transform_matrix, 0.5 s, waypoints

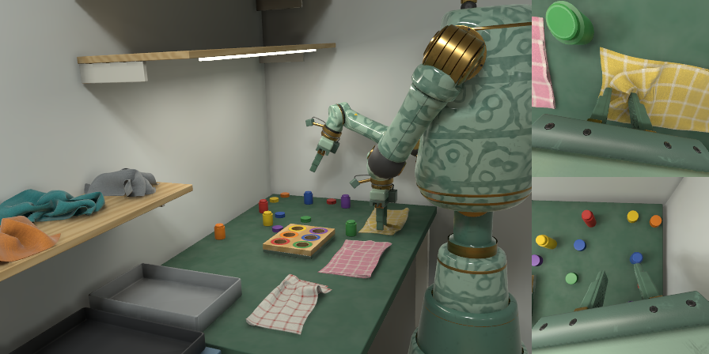R 555 -286 158, 47 0 -88, 22 -97 12, 45. L 275 -123 21, 1 0 -100, -1 -100 0, 29. Base. Camera -101 1443 579, 43 -87 -24, -90 -43 -5
right matrix: 0.852 0.225 0.473 0.555 0.252 -0.968 0.005 -0.286 0.459 0.115 -0.881 0.158; gripper: 0.045
left matrix: 1.000 -0.008 0.006 0.275 -0.008 -1.000 -0.002 -0.123 0.006 0.002 -1.000 0.021; gripper: 0.029
base: 0.000 0.000 0.000

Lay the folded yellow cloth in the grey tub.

left matrix: 1.000 -0.007 0.005 0.278 -0.007 -0.999 -0.054 -0.120 0.006 0.054 -0.999 0.036; gripper: 0.050
